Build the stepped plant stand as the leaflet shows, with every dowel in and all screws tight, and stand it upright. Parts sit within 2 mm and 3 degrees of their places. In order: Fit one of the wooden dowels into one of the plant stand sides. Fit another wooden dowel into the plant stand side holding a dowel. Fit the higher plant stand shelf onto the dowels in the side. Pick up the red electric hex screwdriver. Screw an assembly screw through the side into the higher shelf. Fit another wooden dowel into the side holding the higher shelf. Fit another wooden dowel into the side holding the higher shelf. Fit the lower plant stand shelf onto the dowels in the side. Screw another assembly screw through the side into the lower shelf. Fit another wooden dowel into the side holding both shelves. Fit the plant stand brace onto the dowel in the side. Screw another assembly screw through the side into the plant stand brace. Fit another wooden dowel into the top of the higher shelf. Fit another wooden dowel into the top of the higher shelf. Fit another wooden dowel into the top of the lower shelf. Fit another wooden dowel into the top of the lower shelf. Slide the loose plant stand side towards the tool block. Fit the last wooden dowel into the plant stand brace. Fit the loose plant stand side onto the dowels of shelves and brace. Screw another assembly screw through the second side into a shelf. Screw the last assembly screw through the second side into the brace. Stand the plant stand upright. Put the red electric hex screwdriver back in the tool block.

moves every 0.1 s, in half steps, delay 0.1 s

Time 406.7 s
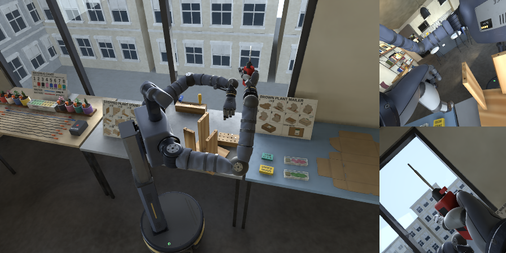C542 R555672545451493587585472545000t524533625i521547613m506533595r492532595l474544604e538742440 L534764551488595471524531592033t516491619i517428607m506456575r490460567l479461560e480734622

L497590567497526495500t500490487i500505500
L495592563502526491500t500491494i500505501
L494594559505524491500t501490498i500503500
L493594556508522491500t501489499
L494594555510520490500t501493500
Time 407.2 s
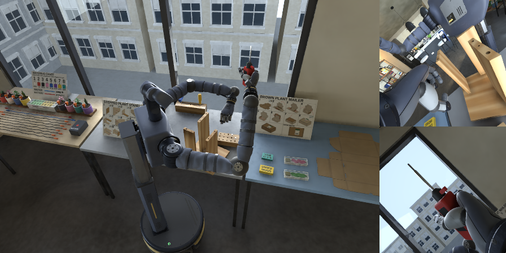C542 R555672545451493587584472545000t524533625i521547613m506533595r492532595l474544604e538742440 L533789568489596475546528584014t517475607i518436608m506457574r490460567l479461560e479746623

L493596553512520489500t501494497i502509495m500500498r500499498l500500499
L491596552513520490500t501500500i500500499m499500500r500500499l500499500
L491598552514518489500t500499500i500498501m500500501
L493598551516518490500t500502502m500500501r500500501l500500501
L491598549516516490500t500499500
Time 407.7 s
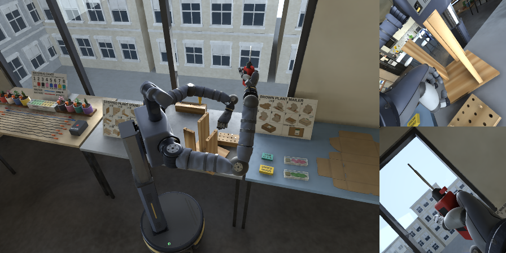C542 R555672545451493587584472545000t524533625i521547613m506533595r492532595l474544604e538742440 L531816583494599488562513577009t517471606i518437608m506457575r490460566l479460560e479754623

L491596547515516491500t500499500
L492588542513514493500
L495574535513512493500
L495546522509506495500
L497516507504502498500
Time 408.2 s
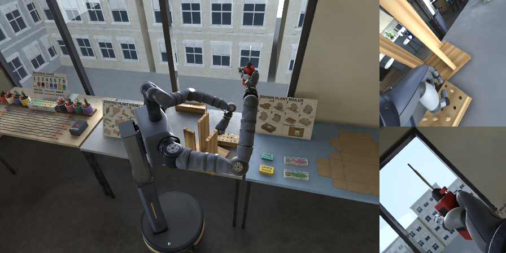C542 R555672545451493587584472545000t524533625i521547613m506533595r492532595l474544604e538742440 L530837594500600499571501570009t518470606i518436608m506457574r490460566l479461560e479762620

L499500502
L500498500
hold
hold
L500514500
L500528500
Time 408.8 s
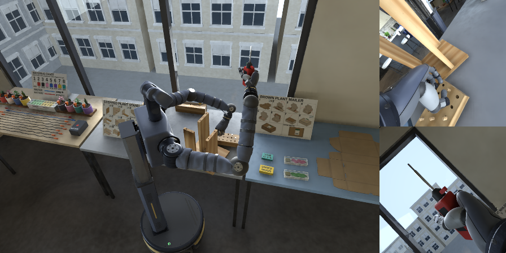C542 R555672545451493587584472545000t524533625i521547613m506533595r492532595l474544604e538742440 L530838594500600500571500570009t518470606i518436608m506457574r490460566l479461560e479762620

L500532500
L500524500
L499514502
hold
L498500499
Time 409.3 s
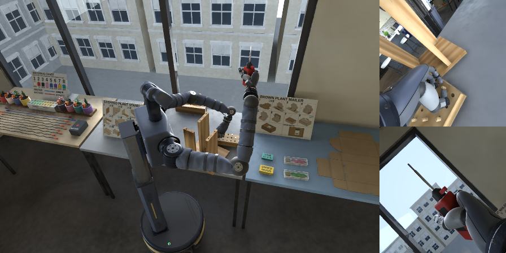C542 R555672545451493587584472545000t524533625i521547613m506533595r492532595l474544604e538742440 L530844594500600500571500570009t518470606i518436608m506457574r490460566l479461560e480765618

hold
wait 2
Lt500495500i500505500
hold
Li500505500
Li501505500
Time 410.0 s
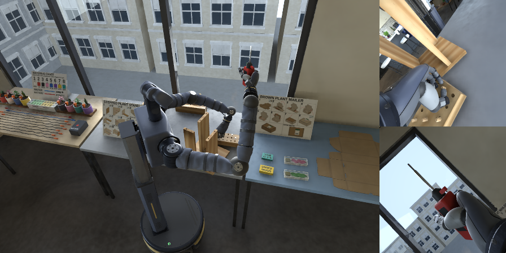C542 R555672545451493587584472546000t524533625i521547613m506533595r492532595l474544604e538742440 L530844594500600500571500570003t518466606i518440608m506457574r490460566l479461560e480765618

Lt500499500i501505500
Lt500499500i501505500
Lt500498500i500505499
Lt500501499i500501499
Lt500499498i500502498m500500499r500500499l500500499
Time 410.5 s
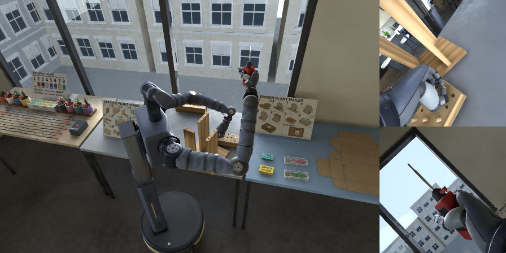C542 R555672545451493587584472545000t524533625i521547613m506533595r492532595l474544604e538742440 L530844594500600500571500570000t518464607i519446608m506457574r490460566l479461560e480765618

Lt501497497i501504497m500500497r500500497l501500497
Li501503498
Li501504499m500500497r500500497
Lt500497499i500503499m500500497r500500497l501500497
Lt500498500i500502500m500500497
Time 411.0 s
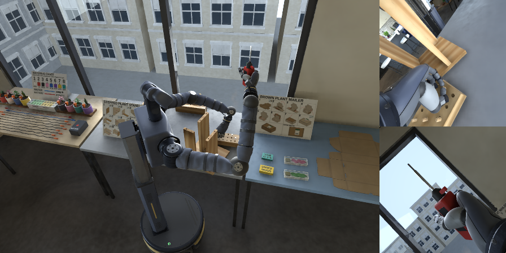C542 R555672545451493587584472545000t524533625i521547613m506533595r492532595l474544604e538742440 L530844594500600500571500570000t518465605i519446608m506457571r490460563l479461557e480765618

Lm500500497r500499497l500500498
Ll500499499
L500490500
L500476500
L500456500e497470516
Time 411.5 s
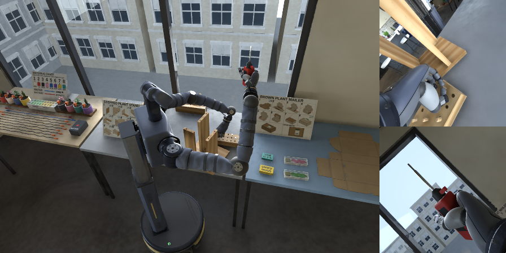C542 R555672545451493587584472546000t524533625i521547613m506533595r492532595l474544604e538742440 L530842594500600500571500570000t518465606i519446608m506457567r491459560l479460554e479764619

L498440499
L496426492500496500500
L490414477500486500500
L486406466500480500500
L484404456500480500500
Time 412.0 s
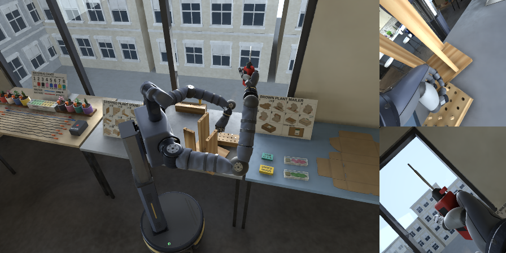C542 R555672545451493587584472546000t524533625i521547613m506533595r492532595l474544604e538742440 L529824591500600500566500575000t518465606i519446608m506457567r491459560l479460554e475753627

L484406453499482502500t500497499i501503498r499500500
L482406452499482502500
L479406452499484502500t500496499i500504498m500499499r499499499
L476406453500486500500l500499499
L472406455500486500500t500495498i500505497m500499498r500499498l500499498
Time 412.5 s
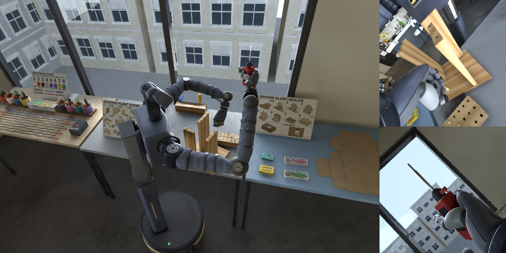C542 R555672545451493587584472546000t524533625i521547613m506533595r492532595l474544604e538742440 L524798578500600500554500584000t518464606i519446608m506456567r490459560l479460554e471741631

L467406455499484502500t500496498i501505497m500500498r500499498e479452514
L459410459499482502500t500498499i501503498m500500499r500500499e476452514
L449414461500482500500t501497499i501504498m500500501r500500501l500500501e468456518
L435426469498482499500t500497499e454464525
L420444482497480500500m500500502l500501501
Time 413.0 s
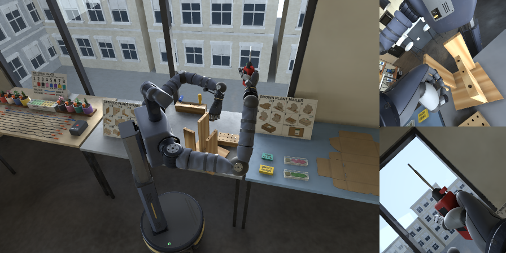C542 R555672545451493587584472546000t524533625i521547613m506533595r492532595l474544604e538742440 L513774567501600501540499592000t518464606i519446608m506456566r490458559l478459553e463729636

L413468497499482502500i500503498r500500501l501501501
L421490508499486502500
L446504510499490502500t501496498i501504498l501500500
L477504507t501495498m500500499r500500499l500499499
Lt501496498m500500498r500499498
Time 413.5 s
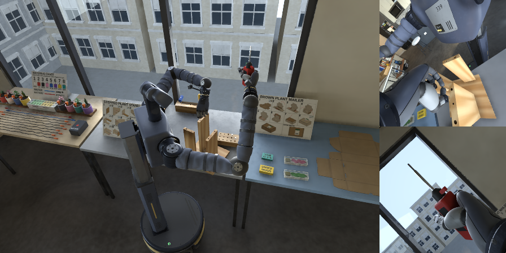C542 R554672546451493587584472546000t524533625i521547613m506533595r492532595l474544604e538742440 L494769567500600500527500596000t517464607i519446609m506456567r490458560l479460554e448728643

Lt500497499i500503498m500500499r500500499
Lm500500501l501501500
Lr500501501l501501501
L497500500r500500501
hold
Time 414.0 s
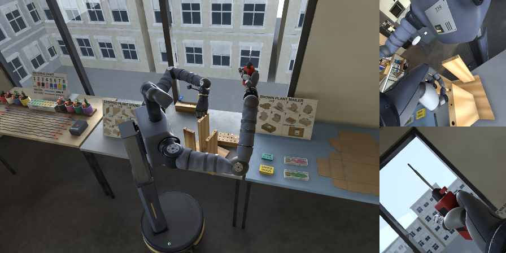C542 R555672545451493587584472545000t524533625i521547613m506533595r492532595l474544604e538742440 L495769567500600500527500596000t517464607i519446609m507456567r490459559l479460554e448728643

L498502499t501496498i501505498m500500501r500500501l500500501
L498510499497500500500t501491495i502509494
L497520500493500502500t502486492i503513491m500500499r500500499l500500499
L497520500t502484490i503515489m500500497r500499498l500499498
L497516500497500500500r500499497
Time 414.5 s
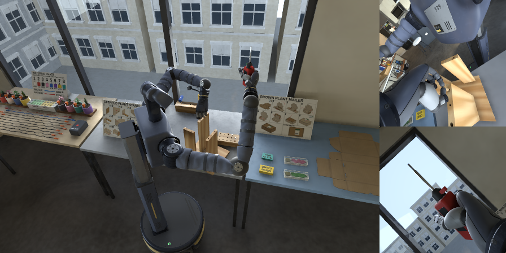C542 R555672545451493587584472545000t524533625i521547613m506533595r492532595l474544604e538742440 L494772566499600497527503596000t518464607i519446609m507456567r490459560l478460554e448730644

Lm500500497l500499498
Lt502482489i503516488m500499498r499499498l500499498
Lt503479487i504519486
Lt503476484i505521483
L498504499t504473480i506525478
L498508499t505471477i507526475r500500499
L498512499t505470475i507527473
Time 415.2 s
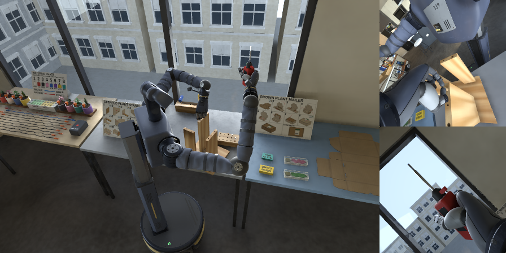C542 R554672545451493587584472546000t524533625i521547613m506533595r492532595l474544604e538742440 L494773567499600496527504596000t517464607i519446609m507455563r490457556l478458551e447731644

L497516497
L497518497i507528474
L497520497
L498524496
L498524496
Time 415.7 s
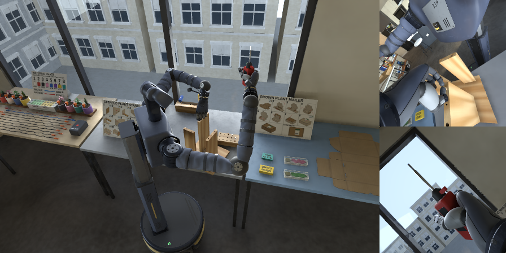C542 R554672546451493587584472546000t524533625i521547613m506533595r492532595l474544604e538742440 L495774567500600496527504596000t518463606i519445608m507455563r490457556l478458551e447732644

hold
hold
hold
L495512496t503482489i504518488
L495506496t500498499i500502499
L498502496t500501500i500499500
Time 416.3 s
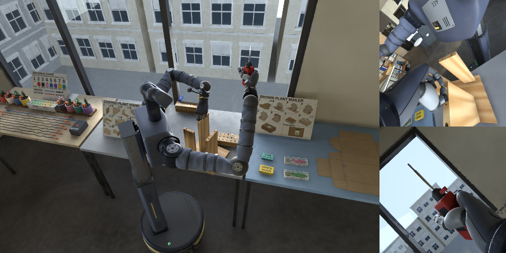C542 R554672545451493587584472546000t524533625i521547613m506533595r492532595l474544604e538742440 L495775567500600496527504596000t518463606i519446608m507455563r490457556l478458551e447732644

L498498496t500503500i500497500
L497496497t500504500i500495500
L498494499t500506500i499492500m500501502r500501502l500501501
L500488503i499494500m500501505r500501504l501502503
L502482504t500501501m500500506l501502506
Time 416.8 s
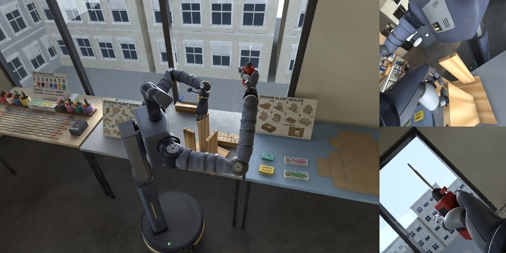C542 R554672545451493587584472545000t524533625i521547613m506533595r492532595l474544604e538742440 L494774567499600496527504596006t517469606i518439608m507455564r490458557l478459551e447731644

L500488503m500500506r500501506l500500504
L499496502m500500506l500501503
Lm500501505r500500503l500500502
Lm500500502r500500502
Lt500496500i500504500m500500502r500501503l501500503
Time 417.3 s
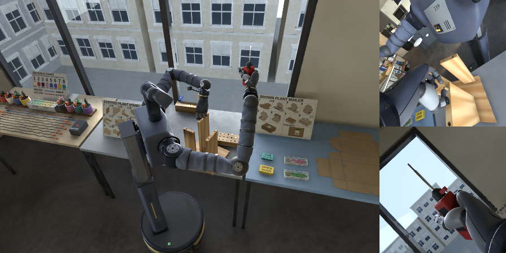C542 R554672545451493587584472546000t524533625i521547613m506533595r492532595l474544604e538742440 L495772567499600496527504596007t518469607i518437608m507456573r490459563l478460557e447731644

Lt500495500i501505500
Li501505500
Li501505500
Li500505500
Lt500499500i500505500
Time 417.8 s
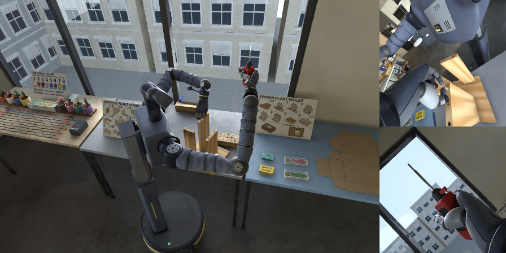C542 R555672545451493587584472546000t524533625i521547613m506533595r492532595l474544604e538742440 L495772567499600496527504596000t518464607i519443608m507456575r490460566l479461560e447731644

Lt500498500i500505500
Lt500497500
Lt500496500
Lt500496499i500501499
Lt500498499
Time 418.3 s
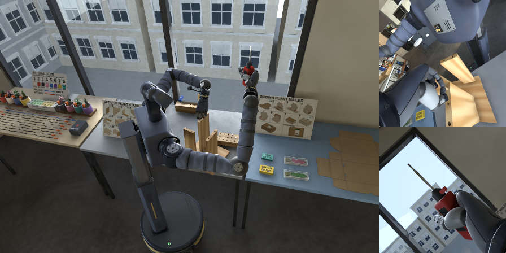C542 R555672545451493587584472545000t524533625i521547613m506533595r492532595l474544604e538742440 L495772567499600496527504596000t518461607i519448609m507456575r490460566l479461560e447731644

Lt501498498i501503498m500500498r500499498l500500498
Lm500500497r500500497
Lt500498499l500500497
L498504499m500500497r500500497
L498510499t500498499m500500497l501499498
L497512500m500500497r500499498
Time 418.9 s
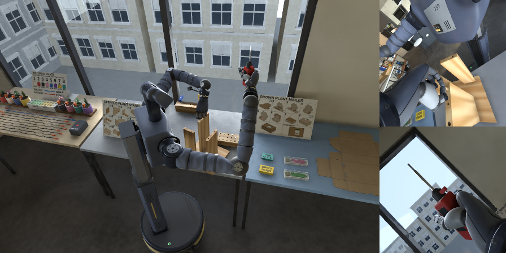C542 R555672545451493587584472545000t524533625i521547613m506533595r492532595l474544604e538742440 L495772567499600496527504596000t518460606i520449608m507456571r490460563l478460557e447731644

L499512502l500500499
L499514502t502487493i502512492
L499518502t504477484i505521483m500500499r500499499l500500499
L499522502t505472478i506525477m500500497r500499498l501499498
L500526500i506525478r500499497
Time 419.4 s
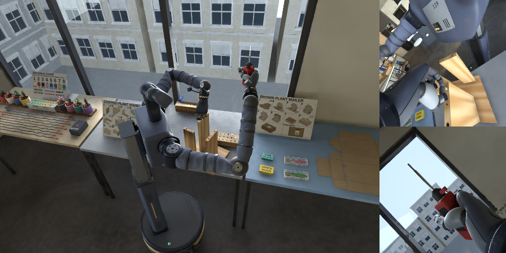C542 R554672545451493587584472545000t524533625i521547613m506533595r492532595l474544604e538742440 L494774567500600496527504596000t517460604i520450606m507456568r490459561l478460555e447732644

L500530500m500500497l500499498
L500532500i506525479m500500497r500499497l500500498
L500534500l500500498
L500538500m500499498l500499498
L500540500r499499499
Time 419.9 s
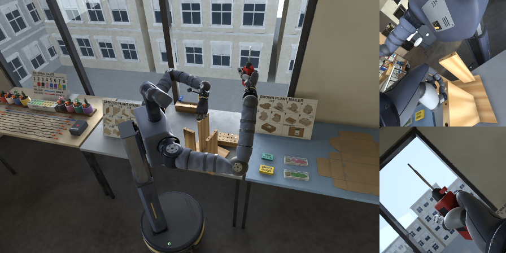C542 R554672545451493587584472546000t524533625i521547613m506533595r492532595l474544604e538742440 L494775567500600496527504596000t517459604i520449605m507456564r490458557l478459552e447732644

L500542500
L502500501t506473480
hold
Lt506474478
R497498500 L498502499t506474477i507526477
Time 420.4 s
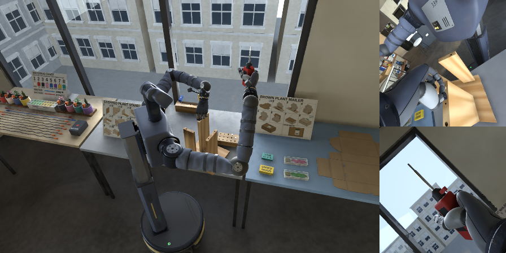C542 R555673545451493587585472545000t524533625i521547613m506533595r492532595l474544604e538742440 L495775567499600496527504596000t517458605i519449607m507455563r489457556l478458551e447733644

hold
hold
L501474498t506476480i506523480m500500501
L511452499503498500500t503489491i503511491m500500502r501502503l501502503
L547454499508492499500t501505499i499494499m499500506r501502507l501502506
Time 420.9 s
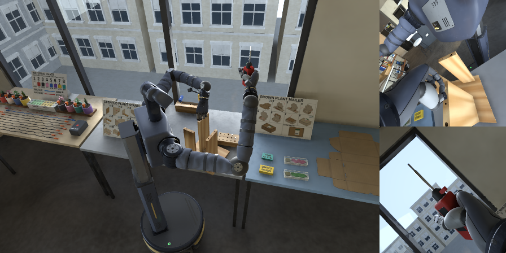C542 R555672545451493587584472545000t524533625i521547613m506533595r492532595l474544604e538742440 L495772567499600496527504596000t517458606i519449607m507455563r489457556l478458551e448730643

L581476498513484500500t501512501i499488501m499501506r500502508l501502507
L597504507513480500500i498488502r500501506l500501505
L597532517511480499500m500500503r500501503l500501503
L583558528510480498500m500500502r500500502
L569572535508480496500m500500502r500500501
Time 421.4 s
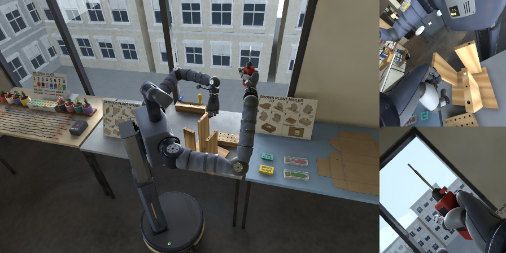C542 R555673545451493587585472545000t524533625i521547613m506533595r492532595l474544604e538742440 L517772570498600506512494599008t518469606i518437608m506456570r490460565l479461559e462729636

L557582538505482497500m500500502
L551590536503484497500m500500502e514532496
L548594533501484496500m500500502
L545594534498484496500m500500502
L542596531497486497500
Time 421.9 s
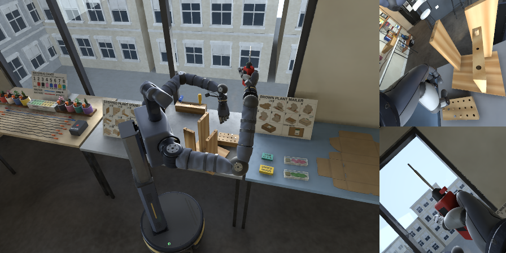C542 R555672545451493587584472545000t524533625i521547613m506533595r492532595l474544604e538742440 L532795579499600509496491599008t518470606i518436608m506456573r490460566l479461559e466738635

L541596528497486497500
L541596525495486496500m500500501
L544596522495486496500
L545598518494486498500
L546594514494488498500
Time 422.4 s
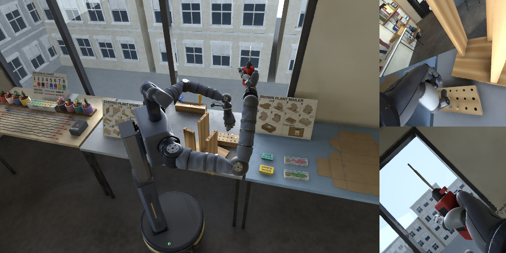C542 R554672545451493587584472545000t524533625i521547613m506533595r492532595l474544604e538742440 L544821586499600505483495598008t518470606i518436608m506456574r490460566l479461559e472754629

L541580510494490498500
L533562506494490498500
L517536504
hold
hold
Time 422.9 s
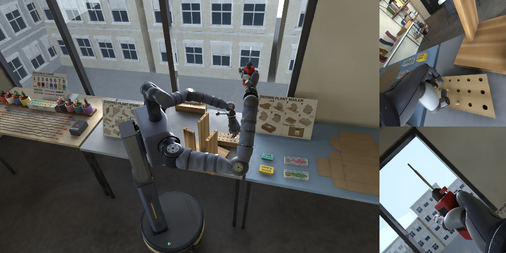C542 R555673545451493587585472545000t524533625i521547613m506533595r492532595l474544604e538742440 L552837588499600500475500597008t518470606i518436608m506457574r490460566l479461559e476763622

hold
hold
hold
L500514500
L500528500
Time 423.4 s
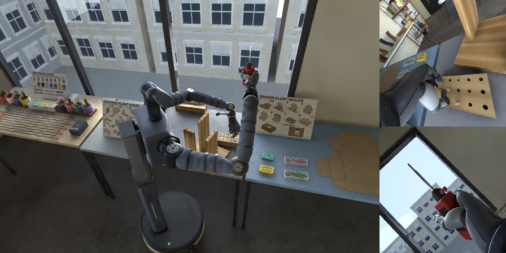C542 R555672545451493587584472545000t524533625i521547613m506533595r492532595l474544604e538742440 L552838589500600500475500597008t518470606i518436608m506457574r490460566l479461559e476764622

L498532499
L498524499
L498514499
hold
hold
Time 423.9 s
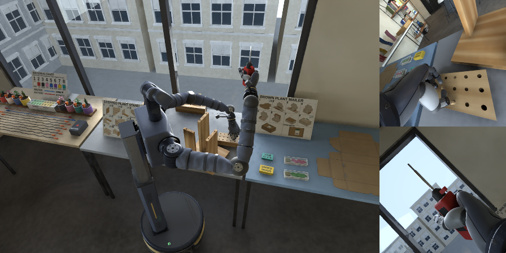C542 R554672545451493587584472546000t524533625i521547613m506533595r492532595l474544604e538742440 L552844588500600500475500597008t518470606i518436608m506457574r490460566l479461559e477767620

hold
Lt500495500i501505500
hold
Li501505500
Li501505500
Li500505500
Lt499499500i500505500
